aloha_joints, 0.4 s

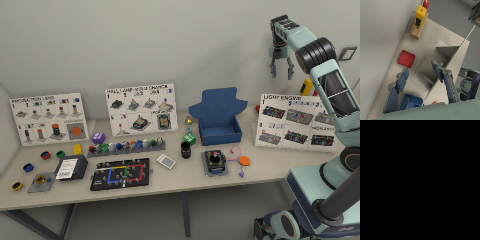R joints -33 45 -51 65 15 85 42, 601 -15 326, -6 -31 -95, -78 -58 24, 74. Torso joints 440. Base. Camera -296 610 896, 73 -3 -68, -10 -99 -5
[-0.580, 0.779, -0.888, 1.127, 0.254, 1.475, 0.733, 0.54, 0.440, 0.000, 0.000, 0.000]

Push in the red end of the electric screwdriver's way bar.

[-0.382, 0.873, -0.886, 1.007, 0.372, 1.467, 0.896, 0.54, 0.440, 0.000, 0.000, 0.000]
